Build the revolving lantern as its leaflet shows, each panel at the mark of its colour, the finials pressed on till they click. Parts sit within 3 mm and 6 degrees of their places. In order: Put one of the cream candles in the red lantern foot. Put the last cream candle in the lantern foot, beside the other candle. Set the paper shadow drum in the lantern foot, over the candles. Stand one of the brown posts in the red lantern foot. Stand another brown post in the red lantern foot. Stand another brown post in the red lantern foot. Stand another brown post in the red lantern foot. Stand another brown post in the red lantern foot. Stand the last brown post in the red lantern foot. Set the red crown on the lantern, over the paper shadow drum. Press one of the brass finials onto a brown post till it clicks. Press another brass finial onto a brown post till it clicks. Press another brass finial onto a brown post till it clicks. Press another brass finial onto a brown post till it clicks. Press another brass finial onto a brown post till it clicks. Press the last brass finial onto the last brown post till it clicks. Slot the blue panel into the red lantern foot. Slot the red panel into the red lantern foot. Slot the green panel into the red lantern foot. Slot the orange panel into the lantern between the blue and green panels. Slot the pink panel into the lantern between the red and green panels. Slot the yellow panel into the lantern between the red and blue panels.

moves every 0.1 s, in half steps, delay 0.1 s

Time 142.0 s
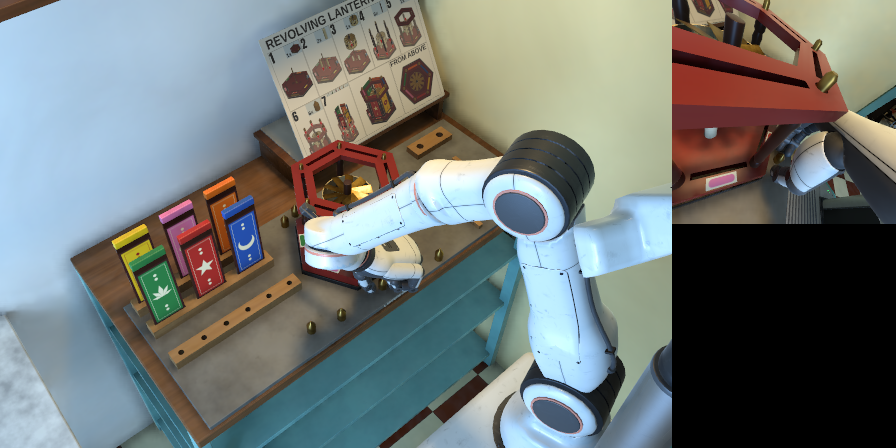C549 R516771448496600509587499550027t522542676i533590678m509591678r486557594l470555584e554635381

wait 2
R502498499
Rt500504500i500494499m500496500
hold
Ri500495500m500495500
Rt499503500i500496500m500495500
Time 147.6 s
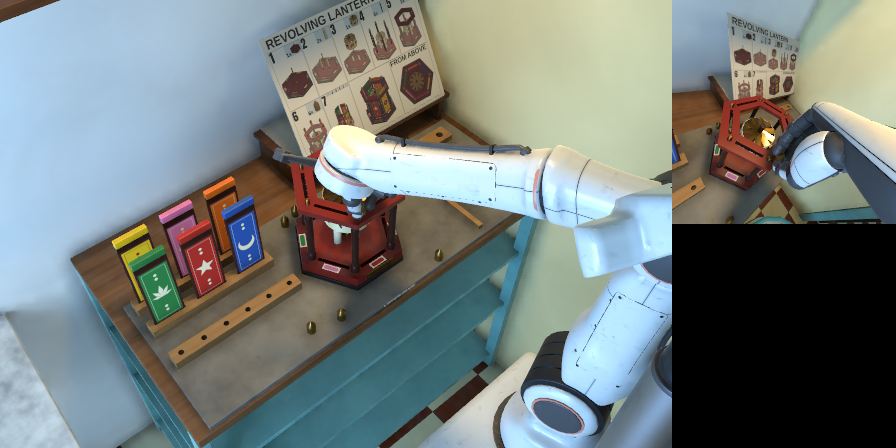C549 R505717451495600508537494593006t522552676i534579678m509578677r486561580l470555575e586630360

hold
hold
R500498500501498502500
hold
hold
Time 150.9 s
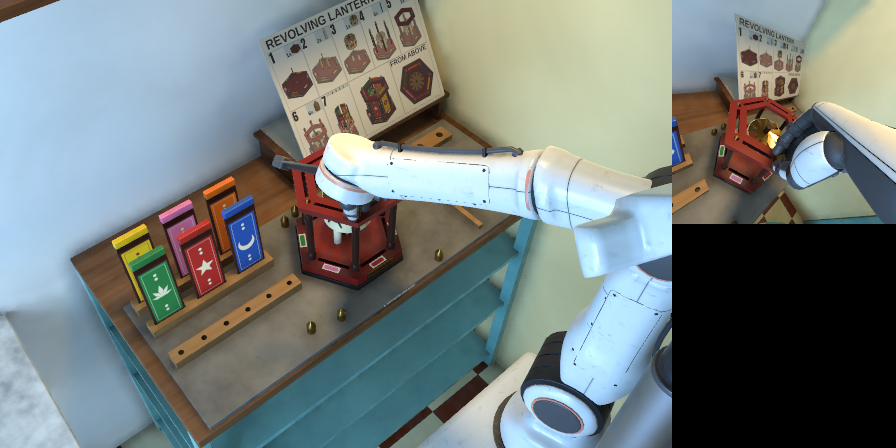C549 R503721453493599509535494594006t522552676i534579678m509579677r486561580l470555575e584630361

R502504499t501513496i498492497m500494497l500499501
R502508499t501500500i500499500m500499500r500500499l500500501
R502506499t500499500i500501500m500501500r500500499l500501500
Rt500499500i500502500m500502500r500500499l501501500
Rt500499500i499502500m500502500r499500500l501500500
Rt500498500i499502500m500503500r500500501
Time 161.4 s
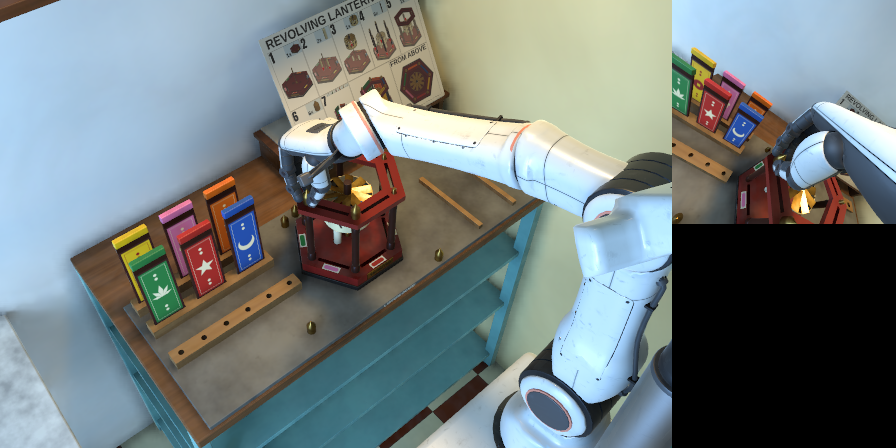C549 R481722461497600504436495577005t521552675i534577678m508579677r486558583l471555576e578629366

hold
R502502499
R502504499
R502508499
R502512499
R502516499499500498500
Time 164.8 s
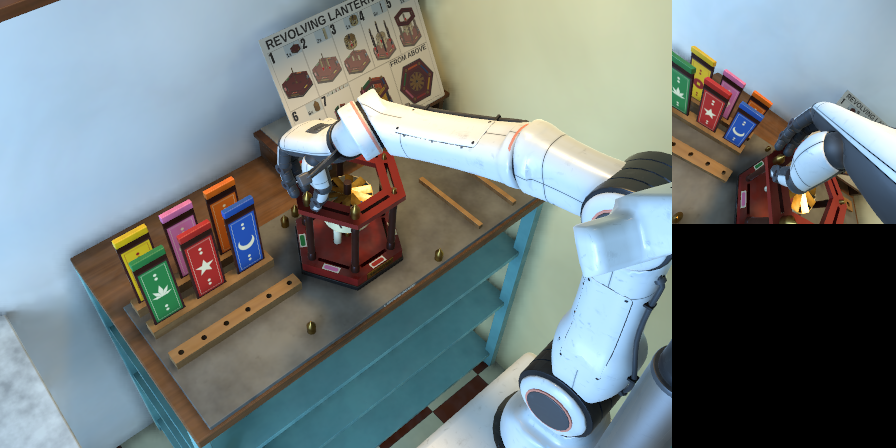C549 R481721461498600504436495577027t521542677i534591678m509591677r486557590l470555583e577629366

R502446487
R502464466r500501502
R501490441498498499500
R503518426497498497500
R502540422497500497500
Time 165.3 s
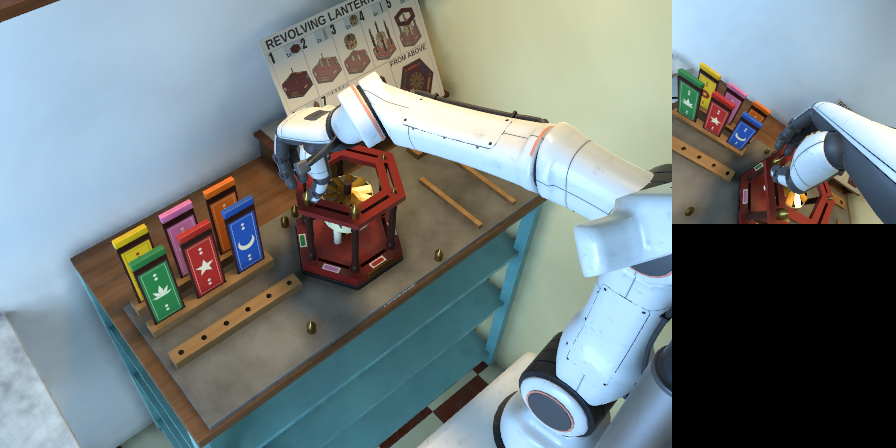C549 R481711454497600504436495577027t521543677i534591678m509591677r486557594l470555584e583630361

R501564429
R502580437498500499500
R503590447495500497500
R503594453
R502598458
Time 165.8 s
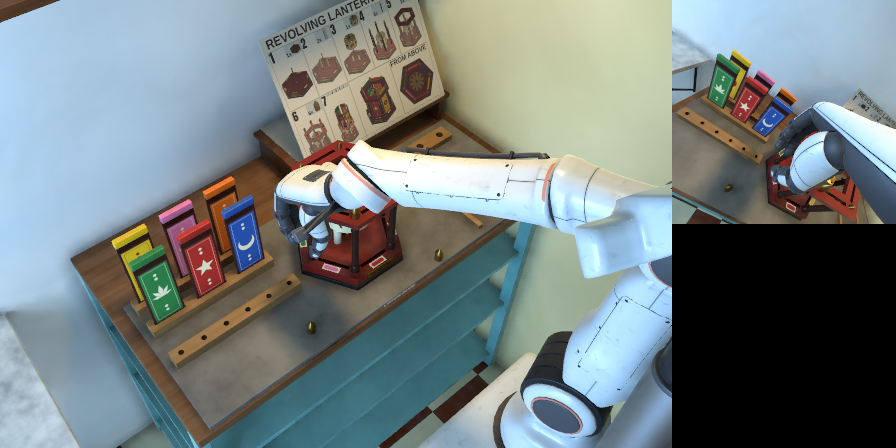C549 R481729436500600502436498577027t521543677i534591678m509591677r486557594l470555584e588630359

R502598460
R503596461
R502586464498500499500
R502566472
R501546481
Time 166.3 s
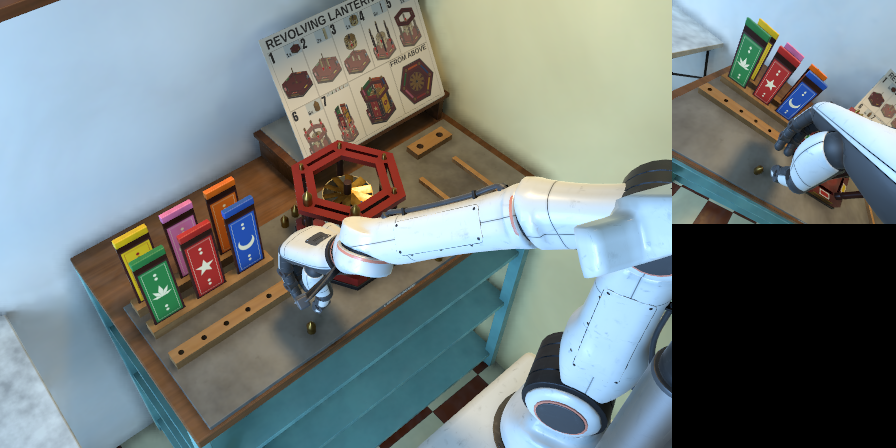C549 R482755425501600501436500577027t521543677i534591678m509591677r486557594l470555584e580629364

R503522491
hold
hold
hold
R501514502
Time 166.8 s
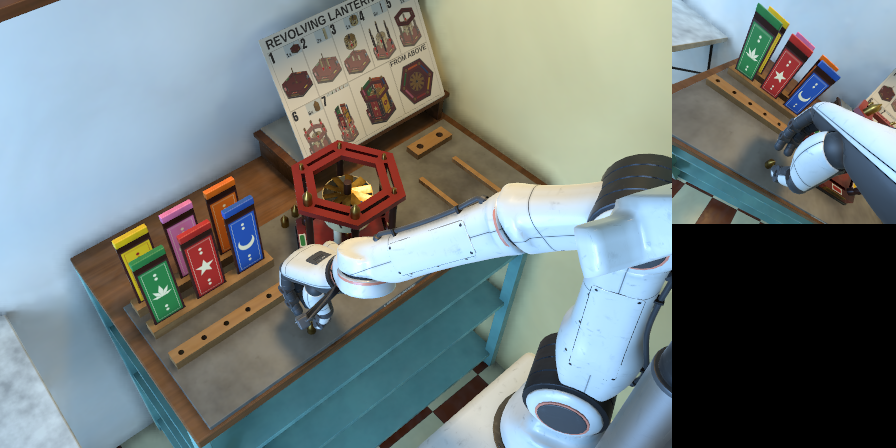C549 R482761422501600501436500577027t521543677i534591678m509591677r486557594l470555584e577629365

R501528502
R502538501
R502536501
R502532501
R502524501
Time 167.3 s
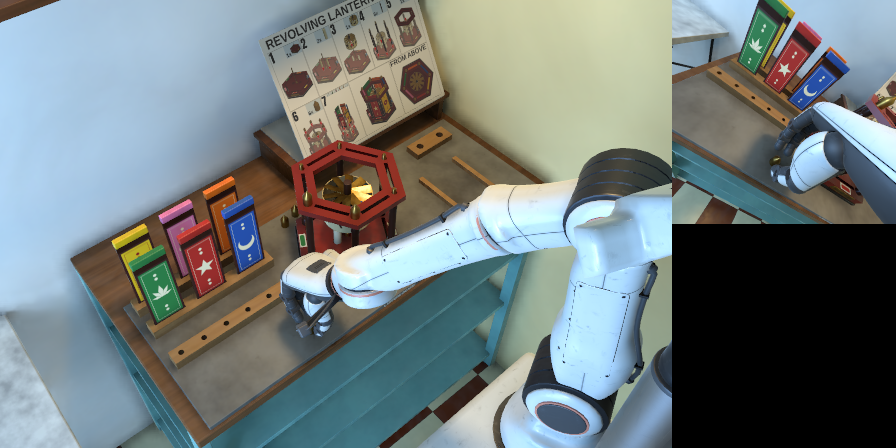C549 R482768423501600500436501577027t521543677i534591678m509591677r486557594l470555584e571630368

R502512499501498502500
hold
hold
hold
Rt500503500i500498500m500498500
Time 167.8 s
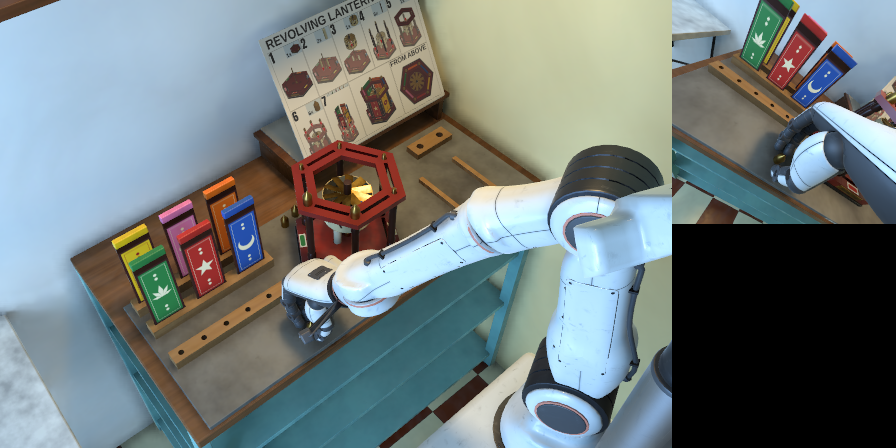C549 R482772423501600501435500576027t521543677i534591678m509591677r486557594l470555584e568630370

Rt500505500i500496500m500496500
Rt500505500i500496500
Rt500505500i500495500m500496500
Rt500504500i500496500m500496500
Rt500504500i500495500m500496500
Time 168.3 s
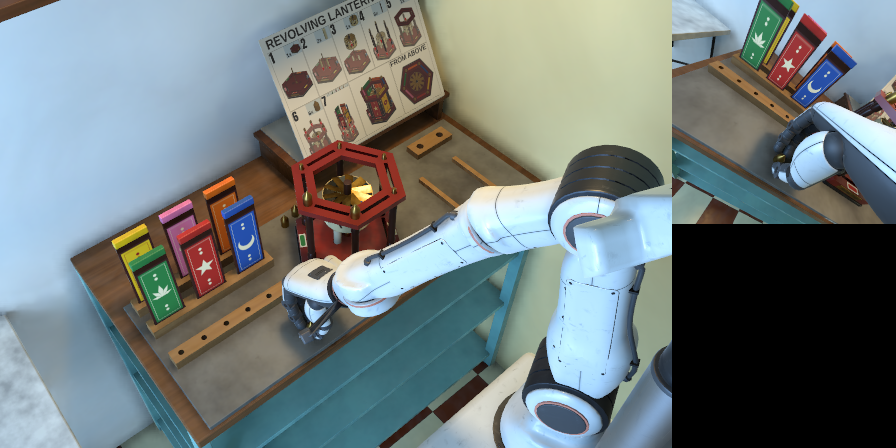C549 R482772423501600501435500576015t521549677i534585678m509586677r486557594l470555584e568630370

Rt500504500i500495500m500496500
Rt500500499i500495500m500496500
Rt500506498i499498499m500498499
Rt502518494i498493497m499494497r500500496l500501497
Rt503530489i497489495m499489494l501500496
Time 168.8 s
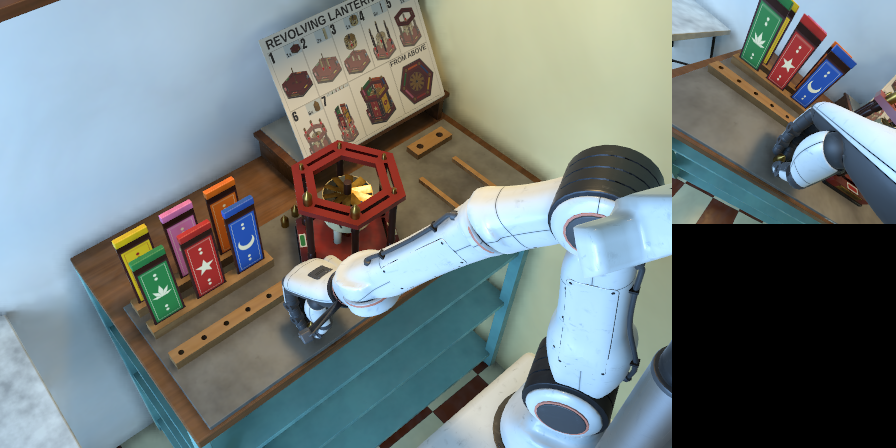C549 R482772423501600501435500576009t521551676i534581678m509582678r486557594l470555584e568630370

Rt503531487i497486494m499486493r500500496l501501496
Rt503529488i497485494r500500496l501501496
Rr500500496
Rt503528489r500501496l500501497
Rr500501496l500501497
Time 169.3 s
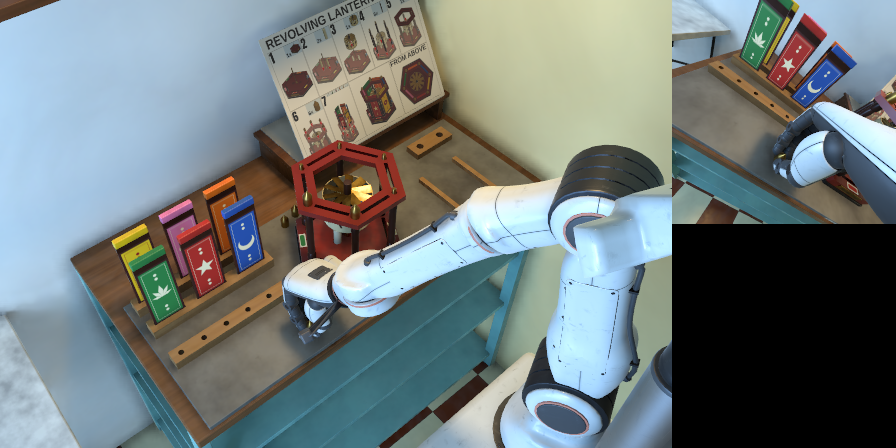C549 R482772423501600501435500576005t522555676i534580677m509582677r486557587l470557578e568630370

hold
Rr499501497l502497500
Rl502497501
hold
Rl501499501
Rr500500499
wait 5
R500478500
R500454500
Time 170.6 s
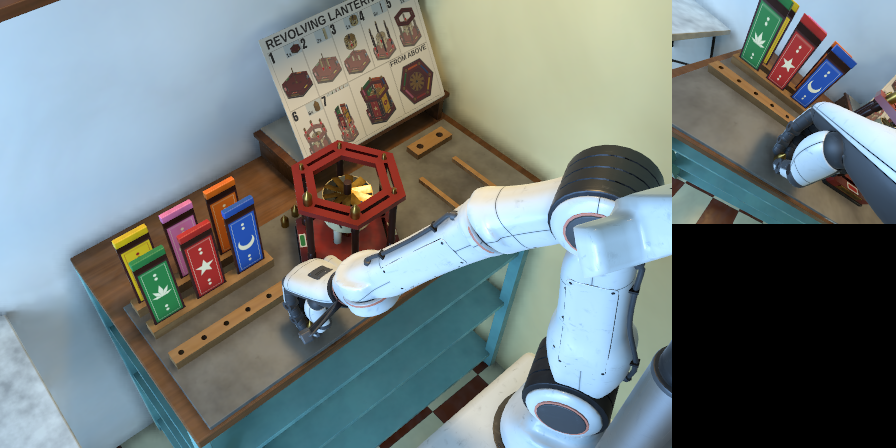C549 R482772423501600501435500576005t522555676i534581677m509582677r486558583l471554577e568630370

R502436501
R507428504
R515418514
R524412524
R530408531500500500500
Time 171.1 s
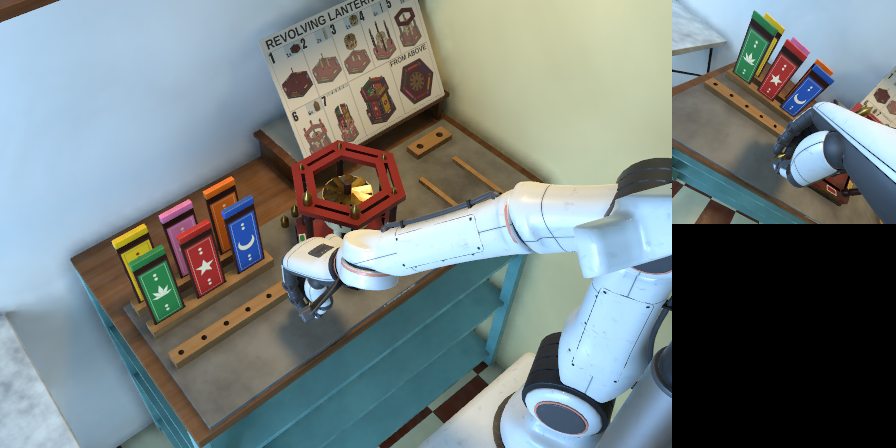C549 R483755424500600501436499576005t522555676i534581677m509582677r486558583l471554577e582629363

R531408534
R532406536
R532406536
R532406536502500499500
R534408536
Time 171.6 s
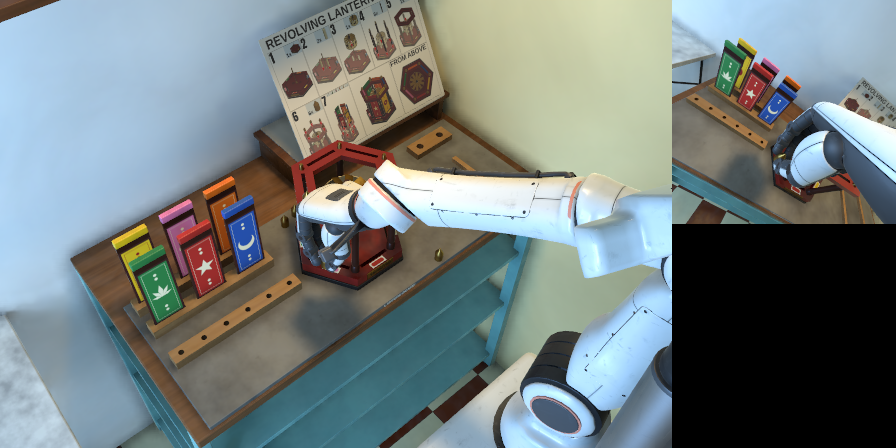C549 R491730433499600501435499576005t522555676i534581677m509582677r486558583l471554577e595632352

R540412542
R545418551500502500500
R551440560
R560464568502500499500
R566496572
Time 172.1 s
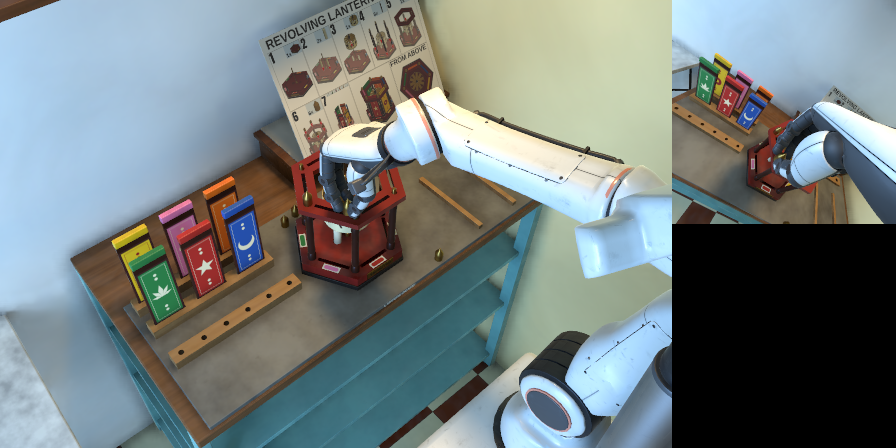C549 R502709444498600501436498577005t522555676i534581677m509582677r486558583l471554577e596633345

R566520572502500501500
R562538569
R556544562504502501500
R543540546
R530528531
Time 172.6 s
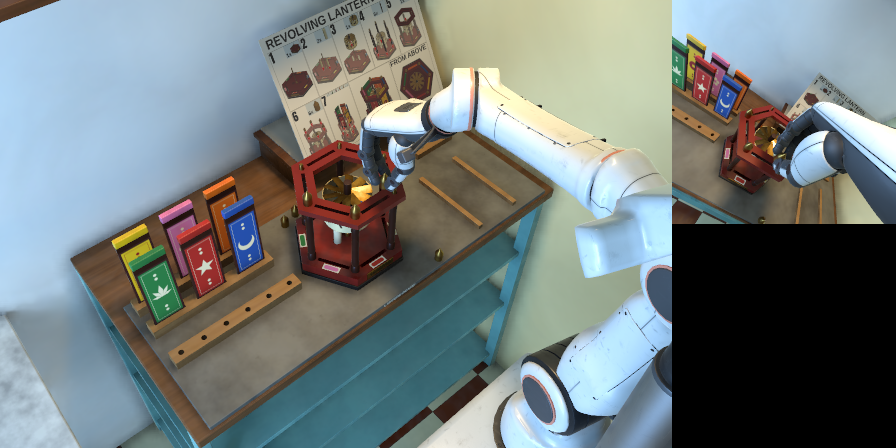C549 R518714463496600503435496576005t522555676i534581677m509582677r486558583l471554577e587631347

R517514516
hold
hold
hold
R500508500
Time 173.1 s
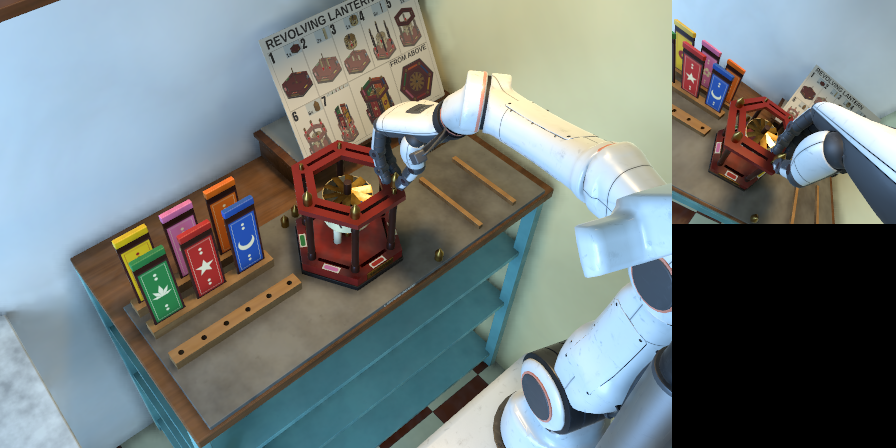C549 R522718467496600503436495576005t522555676i534581677m509582677r486558583l471554577e585631349

R500518500
R500520500
R500516500
R502508499
R502502499
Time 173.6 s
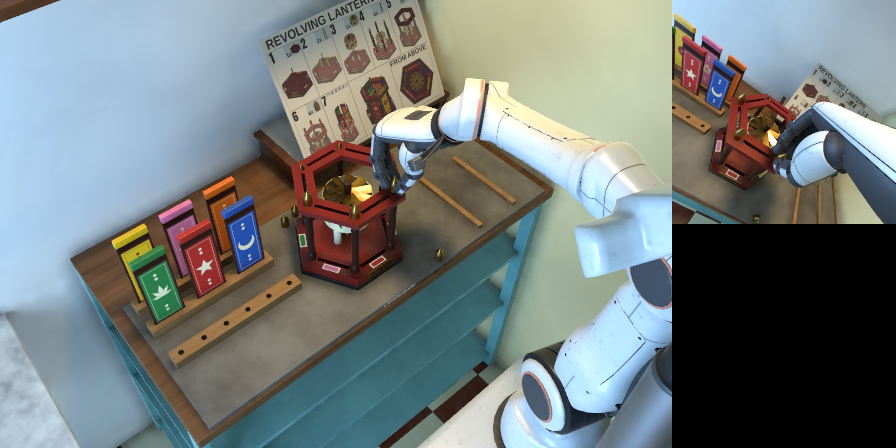C549 R521721467497600504436495576005t522555676i534581677m509582677r486558583l471554577e585631350

hold
hold
R500502500
R500504500
R502510499
R502514499
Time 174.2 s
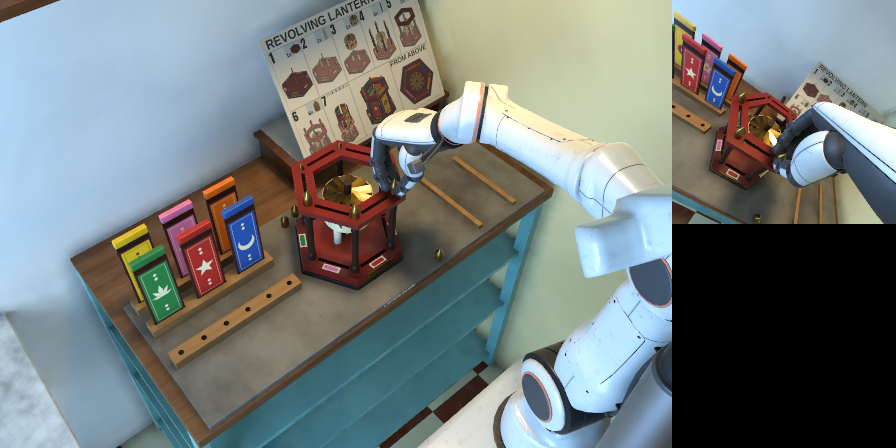C549 R521723467497600504436495576005t522555676i534581677m509582677r486558583l471554577e585631350

R502516499
R502520499
R501520498
hold
hold
hold
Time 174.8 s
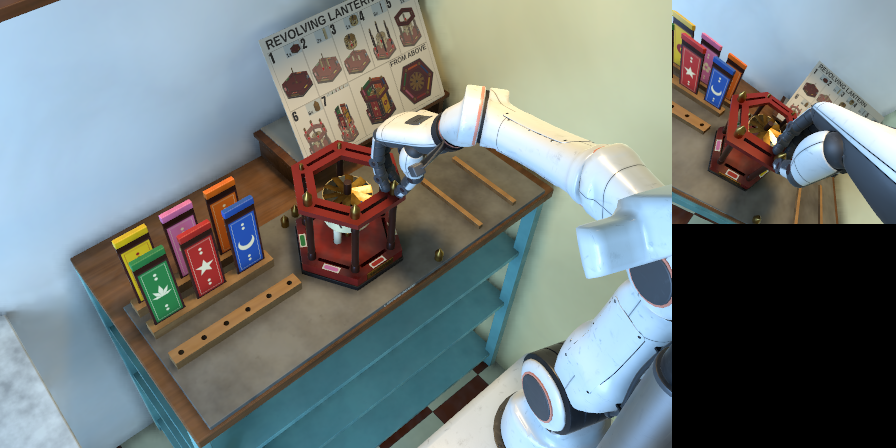C549 R522723467496600505436494576005t522555675i534580677m509582677r486558583l471554577e585630351

R501512498
R501504498
R500498500
R500494500
R500490500
R502486499
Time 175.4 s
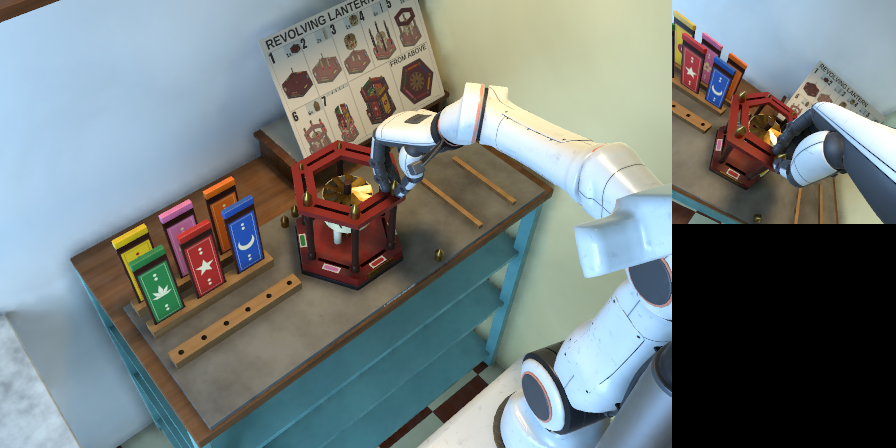C549 R522723467497600504436495576005t522555676i534581677m509582677r486558583l471554577e585631351

hold
hold
R500496500
hold
hold
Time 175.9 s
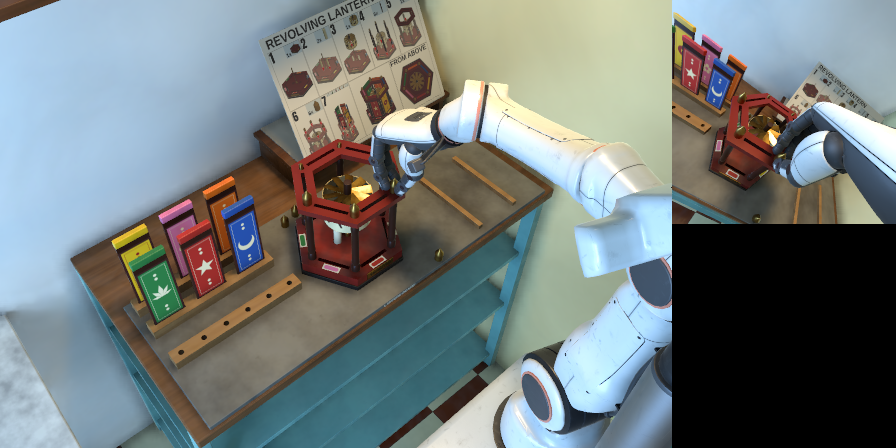C549 R521722467497600504436495576005t522555676i534581678m509582677r486558583l471554577e585631350

hold
R502502499t501516495i498492497m500492497l500500501
R502508499t500501500i500499500m500499500r500500499l500500501
R502508499t500499500i500501500m500501500r500500499l501500500
Rt500499500i500502500m500501500r500500499l501500500
Rt500499499i500502499m500502499r499500500
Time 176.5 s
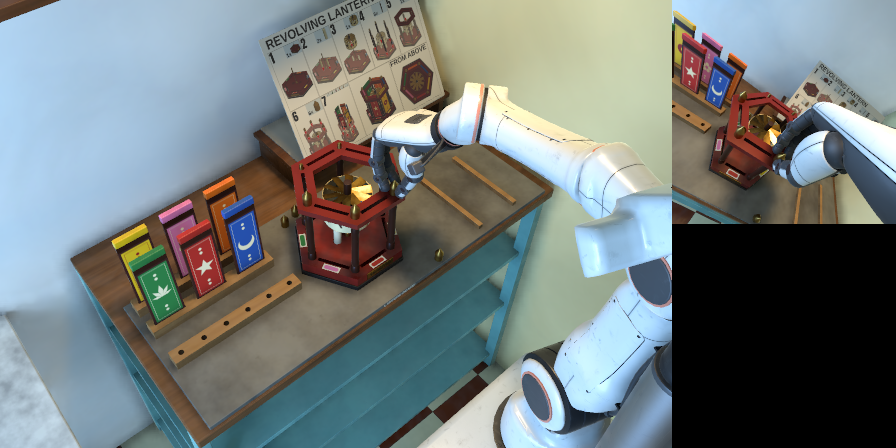C549 R522723467497600504436495576009t522553676i535582678m509584678r486558583l470554577e585631351

Rt500498499i500502499m500502499r500500501
Rt500491500i500507500m500508500r500499503l500500502
Rt500491501i499507501m500509501l501500502
Rm500505501r500499503l500501505
Rm500499500r500500503l500501505
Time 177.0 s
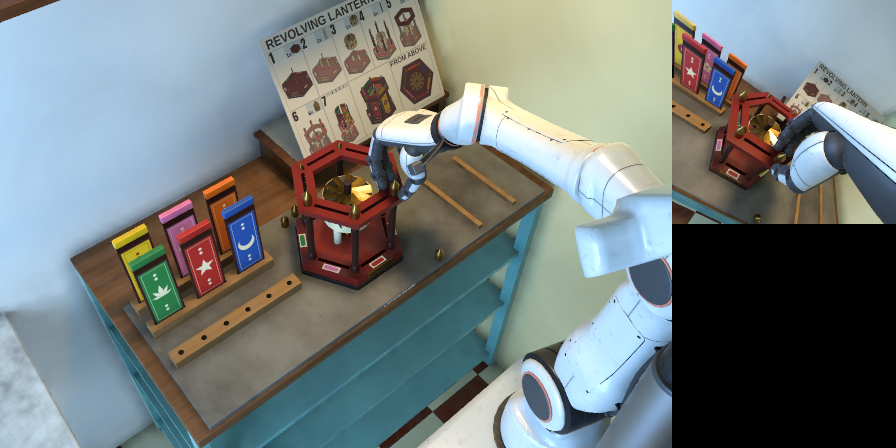C549 R522723467497600504436495576026t522544676i534590678m509593678r486557585l470554579e585631351

R500496500m500498500r500500503
R502478499r500500503
R502456499r500500503l501501502
R502442499r500500503
R504444501r500500503
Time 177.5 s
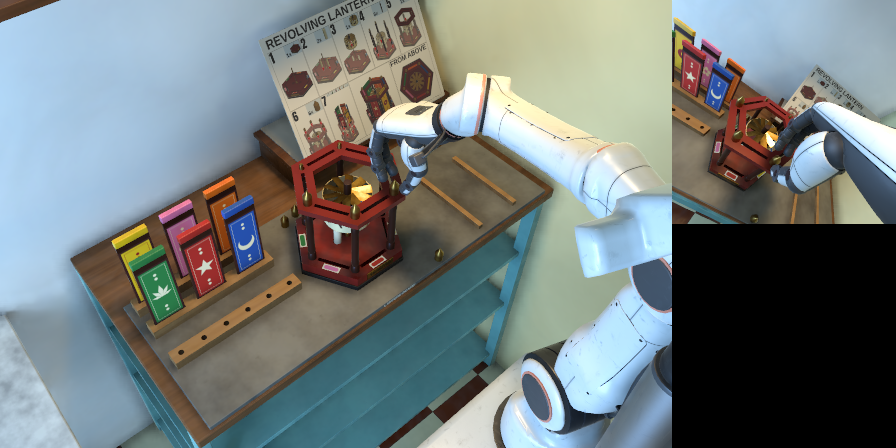C549 R522717467496600504436495577027t521543677i534591678m509591678r486557591l470555584e585631349

R521462500r499500503
R541484498498500499500
R554508498497500497500
R559530501497500497500
R552562501497500497500
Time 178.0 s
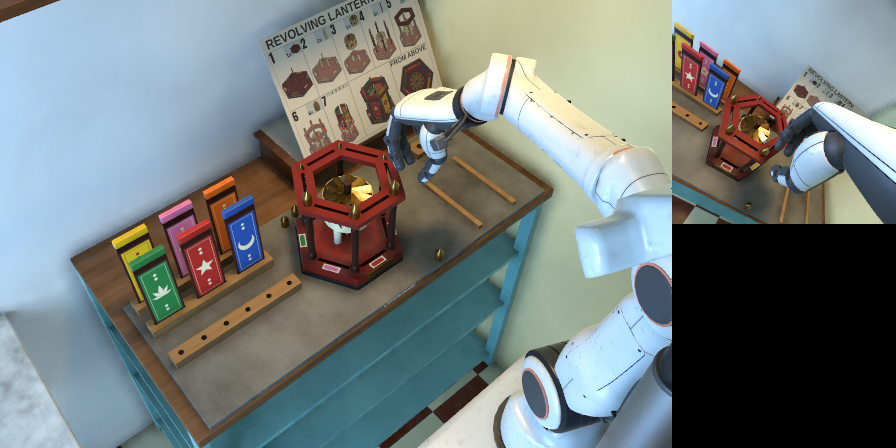C549 R531712467498600503436496577027t521543677i534591678m509591678r486557594l470556585e585632345

R542586500497500497500
R533600498497500497500
R529600500
R529602500499500498500
R529602500
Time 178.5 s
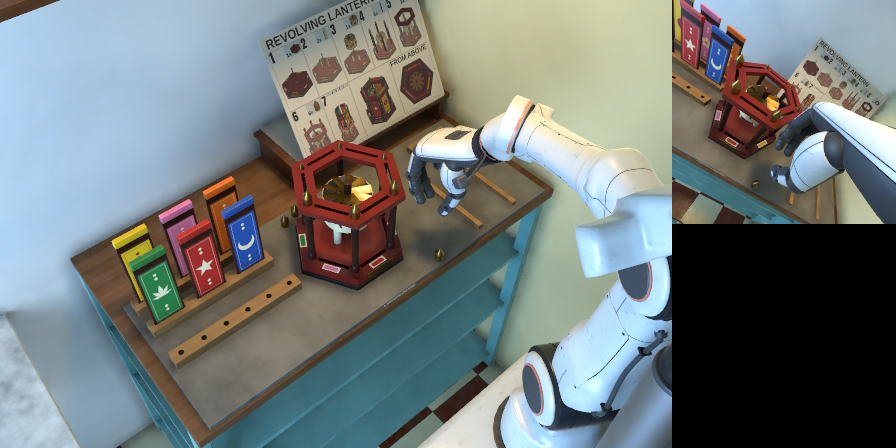C549 R541736467499600500435499576027t521543677i534591678m509591678r486557594l470556585e582631350

R527596498501500498500
R523588499501500498500
R515570500
R506548498
R501524498
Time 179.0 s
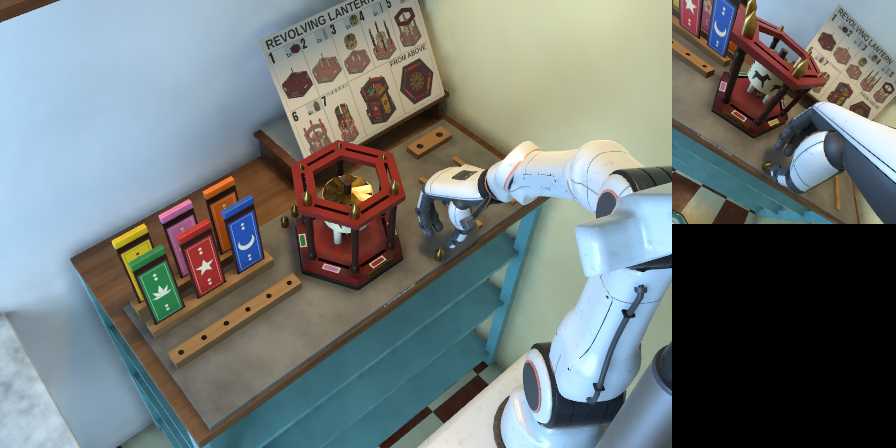C549 R546759466500600500435500576027t521543677i534591678m509591678r486557594l470556585e579629364

hold
R500498500
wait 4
R498500499
hold
hold
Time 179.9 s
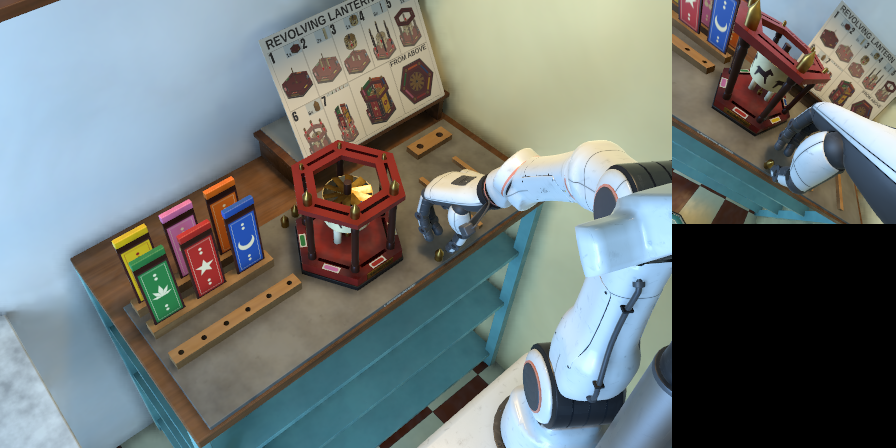C549 R546761466500600500435500576027t521543677i534591678m509591678r486557594l470556585e579629366

hold
R502512499
R502528499
R502538499498502499500
R502536499
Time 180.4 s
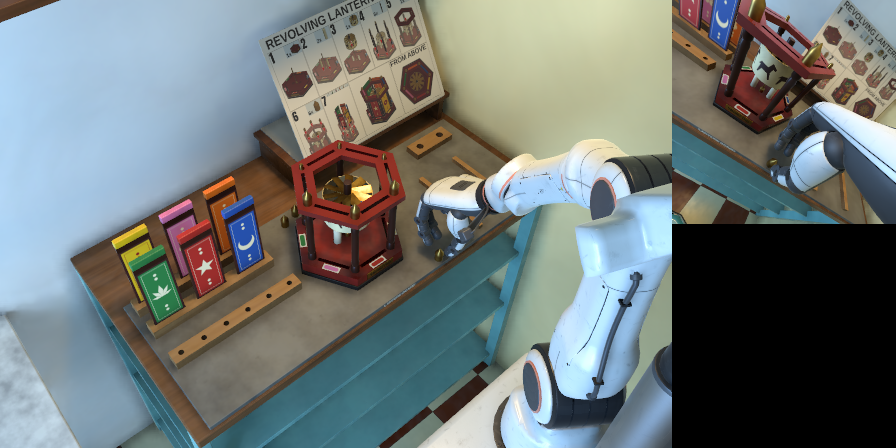C549 R546765466500600500435500576027t521543677i534591678m509591678r486557594l470556585e579630369

R502532499
R502524499
R502512499
hold
hold
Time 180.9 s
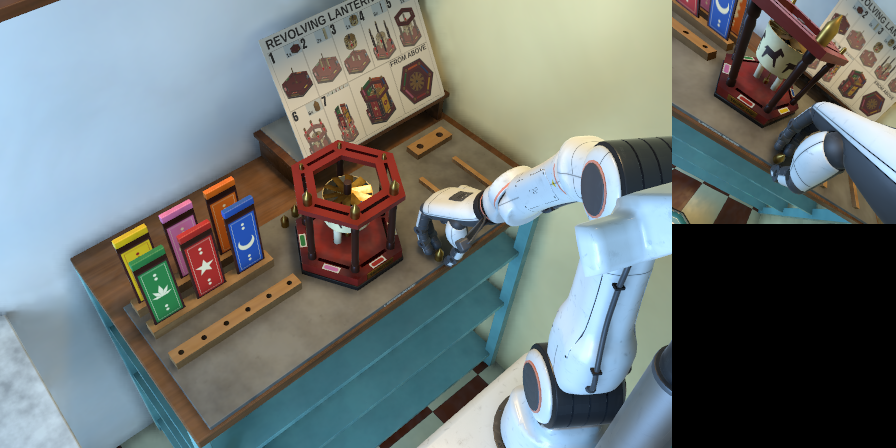C549 R547771466501600499436501577027t521543677i534591678m509591678r486557594l470556585e578630376

R500500500
R500500500
Rt500502500i500497500m500498500
Rt500505500i500495500m500495500
Ri500494500
